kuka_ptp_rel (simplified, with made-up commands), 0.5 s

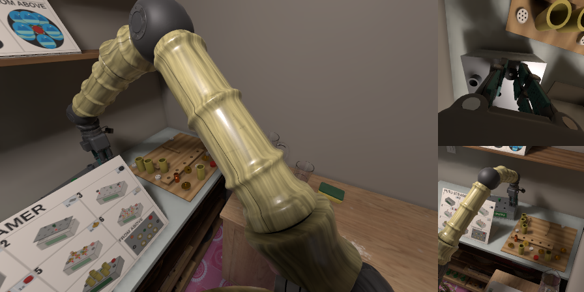R joints 132 -2 26 79 -20 -57 97, 846 16 116, 0 1 -100, -92 -40 0, 23. Torso joints 534. Base. Camera 120 -53 571, 66 -50 -56, -60 -80 0

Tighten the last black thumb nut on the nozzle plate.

PTP_REL {A1 3.26, A2 -9.02, A3 -12.05, A4 0.06, A5 18.60, A6 1.87, A7 46.21}
GRIP(17.3)
SET_torso({t1 -0.9})
